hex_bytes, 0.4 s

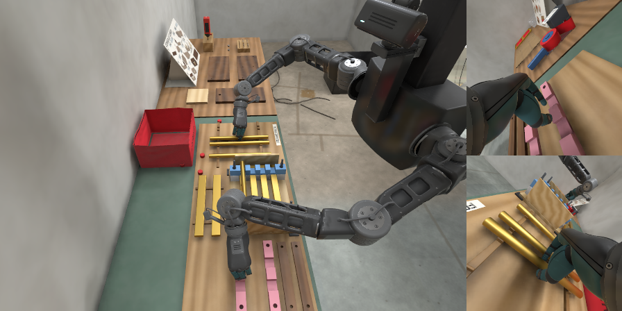R 16 885 1016, -17 98 -11, 3 -10 -99, 11, tips 15 28 124, 15 66 125, 6 44 74, -10 40 66. L 9 848 362, 17 99 0, -3 0 100, 11, tips 15 -28 124, 15 -65 125, 6 -43 74, -10 -40 66. Base. Camera 1698, -1 70 71, 100 1 0

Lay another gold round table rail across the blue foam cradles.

800800800800800800F3E80D82C7F68127B87EC8008008008008007F2800800800800800800E16800800800800800800800800800800800800800800800
